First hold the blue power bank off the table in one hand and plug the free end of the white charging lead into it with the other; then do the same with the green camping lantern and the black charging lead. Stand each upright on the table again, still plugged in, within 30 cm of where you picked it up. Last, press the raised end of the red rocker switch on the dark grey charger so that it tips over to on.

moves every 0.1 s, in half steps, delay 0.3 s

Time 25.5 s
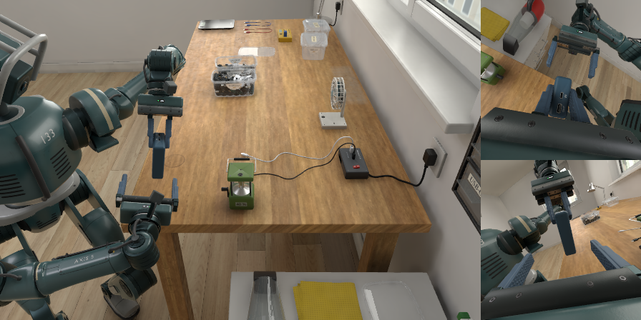C537 R441650436489493599596523512110e373660369 L445640451493580441404480483030e440622553

R505502508e507494509
Re502498502
hold
R500500500
hold
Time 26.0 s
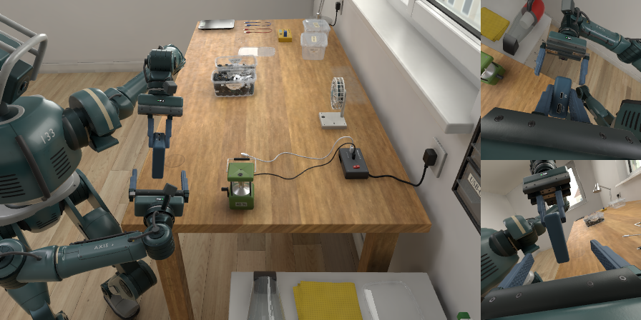C537 R444651442485491598596520517110e379656375 L445640451493580441404480483030e440622553

R500498502
R497496508502498500500
R495494518502498498460
R494492528502498498460
R491490535500498500460
R491492541500498500460
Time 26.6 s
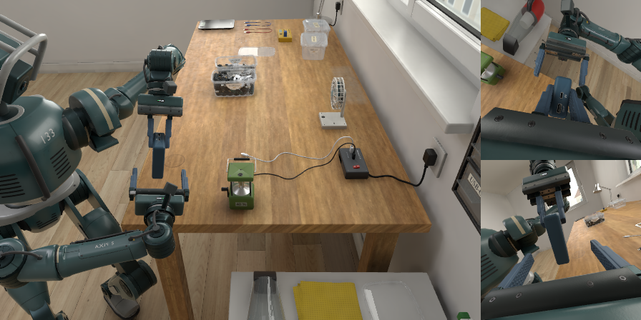C537 R444651444484491598596520517110e379656376 L445640451493580441404480483030e440622553

R491494541500498500463
R493496536
R496496526
R499498516
R499500508
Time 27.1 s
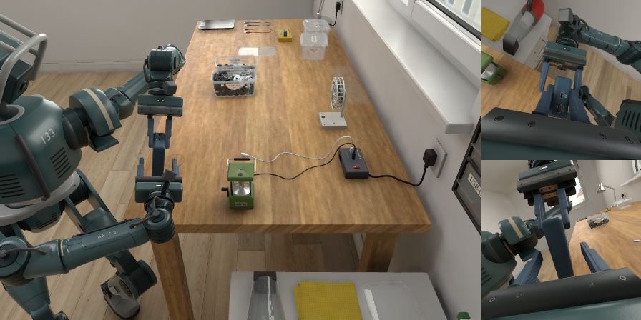C537 R442649453483490598596520519069e379657377 L445640451493580441404480483030e440622553

hold
hold
R500500500500500500460
R500500500500500500460
R500500500500500500460
R500500500500500500460
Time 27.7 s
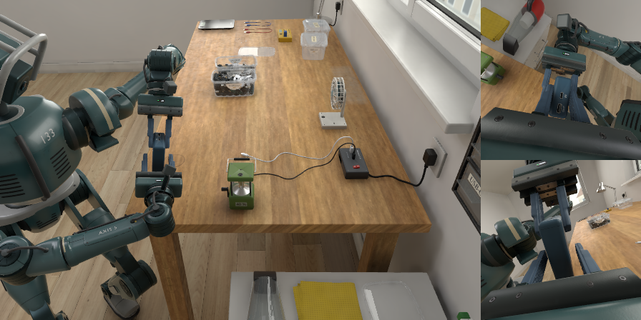C537 R441649456483490598596520519054e380657378 L445640451493580441404480483030e440622553

R500500500500500500465
hold
hold
hold
L500500500500502500524
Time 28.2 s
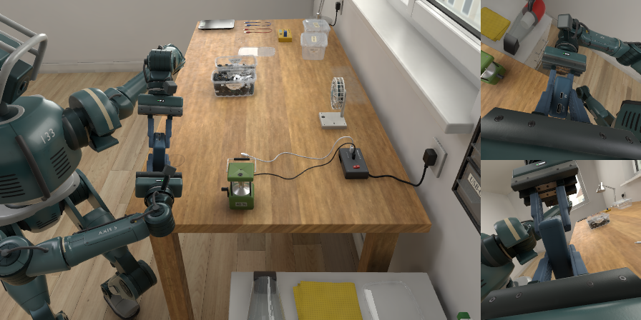C537 R441649456483490598596520518030e380657378 L445640451494581441404480482030e440622553

hold
hold
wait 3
L498500500
hold
hold
